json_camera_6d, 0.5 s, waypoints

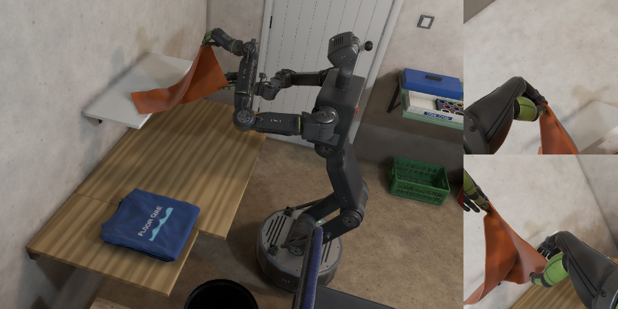R -35 -346 1838, -98 21 -3, -20 -82 53, 43, tips 15 13 125, 21 74 125, 4 70 126, -13 71 122, -28 72 109. L -109 -501 1712, -75 14 65, 44 83 33, 0, tips 14 -42 124, 22 -52 126, 3 -49 126, -13 -47 122, -27 -49 109. Base. Camera 1327, 7 -76 -65
{"right": {"position": [-0.035, -0.346, 1.838], "rotation": [-0.087, -0.528, -0.845, -0.196, -0.823, 0.534], "gripper": 0.043, "thumb": [0.015, 0.013, 0.125], "index": [0.021, 0.074, 0.125], "middle": [0.004, 0.070, 0.126], "ring": [-0.013, 0.071, 0.122], "little": [-0.028, 0.072, 0.109]}, "left": {"position": [-0.109, -0.501, 1.712], "rotation": [0.495, -0.534, 0.685, 0.441, 0.834, 0.332], "gripper": 0.000, "thumb": [0.014, -0.042, 0.124], "index": [0.022, -0.052, 0.126], "middle": [0.003, -0.049, 0.126], "ring": [-0.013, -0.047, 0.122], "little": [-0.027, -0.049, 0.109]}, "base": [0.000, 0.000, 0.000]}

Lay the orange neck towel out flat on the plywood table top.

{"right": {"position": [-0.035, -0.346, 1.838], "rotation": [-0.087, -0.528, -0.845, -0.196, -0.823, 0.534], "gripper": 0.022, "thumb": [0.015, 0.026, 0.125], "index": [0.021, 0.063, 0.126], "middle": [0.004, 0.058, 0.126], "ring": [-0.013, 0.061, 0.122], "little": [-0.027, 0.061, 0.109]}, "left": {"position": [-0.109, -0.501, 1.712], "rotation": [0.495, -0.533, 0.686, 0.441, 0.835, 0.331], "gripper": 0.000, "thumb": [0.022, -0.084, 0.097], "index": [0.018, -0.024, 0.111], "middle": [0.006, -0.034, 0.117], "ring": [-0.013, -0.046, 0.122], "little": [-0.027, -0.049, 0.109]}, "base": [0.000, 0.000, 0.000]}
